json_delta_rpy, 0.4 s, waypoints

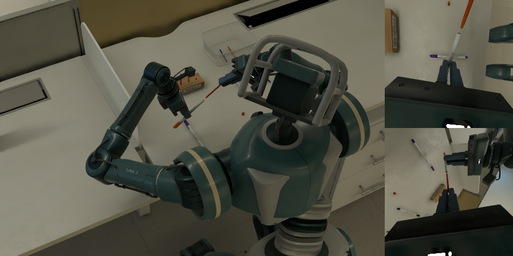R 391 -55 215, 51 57 -65, 14 68 71, 4. L 414 63 112, -9 -40 -91, -98 18 1, 8. Base. Camera -682 635 1466, 58 -31 -76, -47 -88 0

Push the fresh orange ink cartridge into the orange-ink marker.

{"right": {"position": {"x": 2.1, "y": 5.9, "z": -5.6}, "grip": 0.00}, "left": {"position": {"x": 0.2, "y": -0.1, "z": -0.2}, "rotation": {"roll": -0.1, "pitch": 0.0, "yaw": 0.0}, "grip": 0.00}, "base": {"forward": 0.0, "left": 0.3, "turn_left": 0.0}}
